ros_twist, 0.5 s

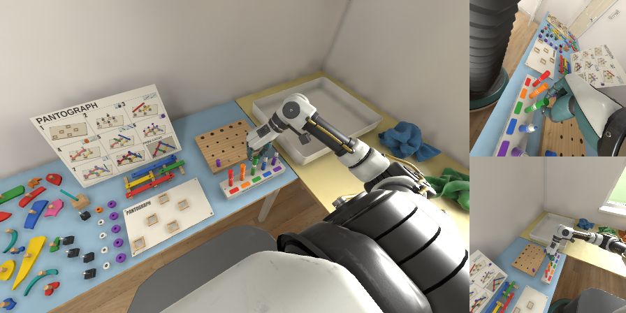R 361 -297 154, 1 4 -100, 18 98 4, 5, tips 15 34 124, 16 62 125, 6 45 63, -10 43 56, -22 42 51. Base. Head -29 54. Camera 68 -41 702, 50 -28 -82, -48 -88 1

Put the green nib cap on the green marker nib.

twist: {linear: {x: -0.001, y: 0.001, z: -0.020}, angular: {x: 0.01, y: 0.00, z: 0.00}}
gripper: {position: 0.008}
thumb: {thumb_x: -0.002, thumb_y: -0.028, thumb_z: 0.007}
index: {index_x: -0.001, index_y: 0.027, index_z: 0.006}
middle: {middle_x: 0.000, middle_y: 0.000, middle_z: 0.000}
ring: {ring_x: 0.000, ring_y: 0.000, ring_z: 0.000}
little: {little_x: 0.000, little_y: 0.000, little_z: 0.000}
cmd_vel: {linear: {x: 0.000, y: 0.000}, angular: {z: 0.000}}
head: {pan: 0.00, tilt: 0.00}
